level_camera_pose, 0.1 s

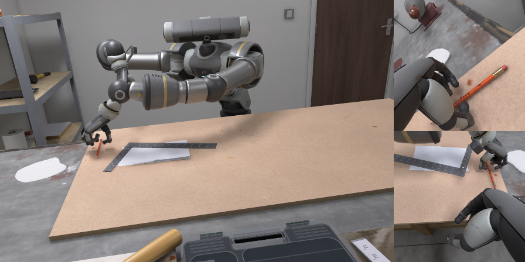R -253 318 1225, 56 82 11, -27 31 -91, 9, tips 12 24 104, 13 55 105, 5 36 62, -8 34 55, -18 33 50. L -357 419 986, 0 100 0, 98 0 19, 16, tips 14 -19 91, 14 -60 92, 5 -36 62, -9 -33 56, -18 -33 50. Camera 444, -3 37 93, 100 7 0
R437579556556582511473531409009t500500500i500500500m500500500r500500500l500500500 L411605496500600500598500519016t500500500i500500500m500500500r500500500l500500500

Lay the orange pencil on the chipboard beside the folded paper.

Rl500500499 L411608496i500500499m500500499r500500499
